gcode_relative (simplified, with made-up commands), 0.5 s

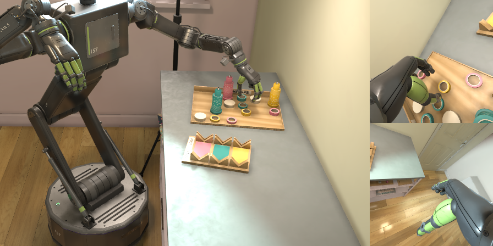R 375 -360 412, 0 0 -100, 100 0 0, 96, tips 15 -12 123, 21 106 124, 4 106 125, -13 107 122, -28 104 102. L 531 419 99, 0 0 -100, -99 -17 0, 53, tips 15 -13 125, 23 -80 125, 6 -81 125, -10 -40 66, -22 -39 59. Base. Camera 1393 -1064 1081, -52 65 -56, 75 65 5

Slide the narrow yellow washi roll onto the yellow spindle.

T1 G91 G1 X-0.3 Y0.0 Z0.1
T2 G91 G1 X2.8 Y2.1 Z-41.4 A0.0 B0.0 C0.0 S53.4
